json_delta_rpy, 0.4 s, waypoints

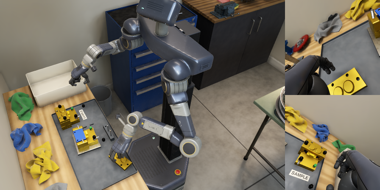R 413 -275 207, 2 0 -100, 99 -17 1, 25, tips 16 19 107, 16 75 108, 6 43 74, -10 40 66, -21 39 60. L 382 191 69, 0 0 -100, -94 -33 0, 64, tips 15 -7 125, 24 -86 126, 6 -86 126, -10 -40 66, -21 -39 60. Base. Camera 638 915 1272, -34 -62 -71, -88 48 0

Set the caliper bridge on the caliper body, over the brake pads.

{"right": {"position": {"x": 0.3, "y": -1.3, "z": -1.0}, "grip": 0.25, "thumb": {"thumb_x": 0.9, "thumb_y": 1.0, "thumb_z": 0.0}, "index": {"index_x": -0.1, "index_y": -0.1, "index_z": 0.0}, "middle": {"middle_x": 0.0, "middle_y": 0.0, "middle_z": 0.1}, "little": {"little_x": 0.3, "little_y": 0.0, "little_z": 0.2}}, "left": {"position": {"x": -2.5, "y": 3.7, "z": -16.0}, "rotation": {"roll": 0.2, "pitch": 0.2, "yaw": 0.0}, "grip": 0.67, "thumb": {"thumb_x": 0.0, "thumb_y": -0.3, "thumb_z": 0.0}, "index": {"index_x": -0.1, "index_y": -0.7, "index_z": 0.0}, "middle": {"middle_x": 0.0, "middle_y": -0.2, "middle_z": 0.0}, "ring": {"ring_x": 0.0, "ring_y": -0.1, "ring_z": -0.4}, "little": {"little_x": 0.2, "little_y": 0.1, "little_z": 0.0}}, "base": {"forward": -0.1, "left": 0.1, "turn_left": 0.1}}
